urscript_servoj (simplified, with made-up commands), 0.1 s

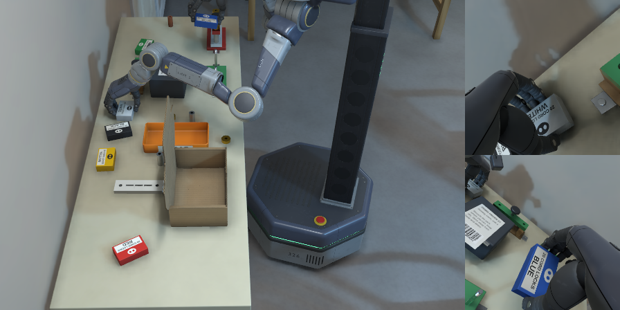R joints -36 34 -13 118 -14 -106 18, 406 65 176, 19 7 -98, 91 37 21, 70, tips 15 5 124, 21 90 126, 3 90 126, -12 89 122, -27 84 111. L joints 64 51 -68 83 35 -67 21, 567 392 18, 0 0 -100, -97 -23 0, 44, tips 16 -15 124, 21 -74 125, 4 -75 125, -13 -73 122, -28 -72 109. Torso joints 527. Base. Camera -162 1611 1140, 21 -69 -69, -96 -30 0
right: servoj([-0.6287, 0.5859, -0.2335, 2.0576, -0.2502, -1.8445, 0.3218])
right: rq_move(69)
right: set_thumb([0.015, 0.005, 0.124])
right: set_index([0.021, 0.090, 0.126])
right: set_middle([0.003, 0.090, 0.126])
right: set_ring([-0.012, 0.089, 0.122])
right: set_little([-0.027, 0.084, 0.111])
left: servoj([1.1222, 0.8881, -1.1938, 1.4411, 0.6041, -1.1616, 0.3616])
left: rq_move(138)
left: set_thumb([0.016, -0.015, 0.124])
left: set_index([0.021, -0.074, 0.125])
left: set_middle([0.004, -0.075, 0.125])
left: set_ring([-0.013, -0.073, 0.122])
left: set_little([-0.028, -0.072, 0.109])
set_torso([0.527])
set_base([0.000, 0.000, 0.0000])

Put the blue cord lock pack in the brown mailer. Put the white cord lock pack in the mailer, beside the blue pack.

right: rq_move(108)
right: set_thumb([0.015, 0.019, 0.124])
right: set_index([0.021, 0.082, 0.125])
right: set_middle([0.003, 0.086, 0.125])
right: set_ring([-0.012, 0.087, 0.122])
right: set_little([-0.028, 0.086, 0.109])
left: rq_move(179)
left: set_thumb([0.015, -0.028, 0.122])
left: set_index([0.021, -0.067, 0.124])
left: set_middle([0.004, -0.071, 0.124])
left: set_ring([-0.013, -0.071, 0.122])
left: set_little([-0.027, -0.071, 0.109])
set_base([0.000, 0.000, 0.0001])
